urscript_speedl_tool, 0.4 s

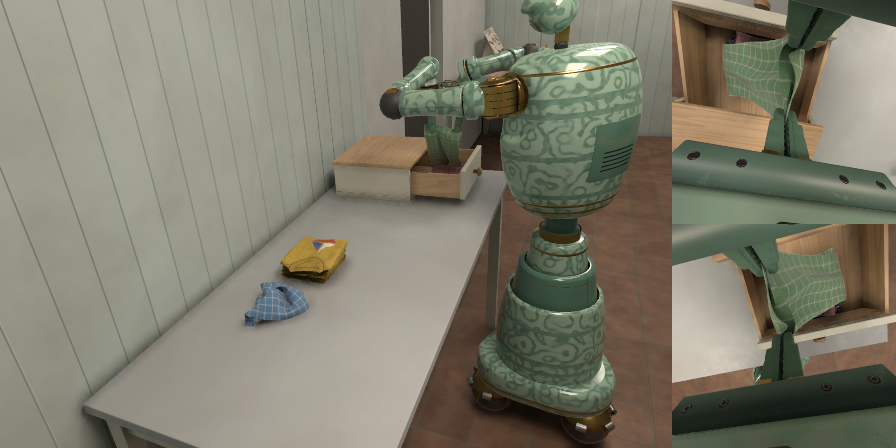R 389 515 1773, -17 98 8, 43 0 90, 2. L 308 515 1811, 8 100 -3, -46 1 -89, 3. Base. Camera 1558, -4 43 90, 100 9 0

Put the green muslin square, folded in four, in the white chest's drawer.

speedl(in_tool([0.004, -0.004, 0.045, 0.00, 0.00, 0.00]), a=5) # right
rq_move(255) # right
speedl(in_tool([-0.018, 0.002, 0.042, 0.00, 0.00, 0.00]), a=5) # left
rq_move(255) # left
set_base([0.000, 0.000, 0.000])
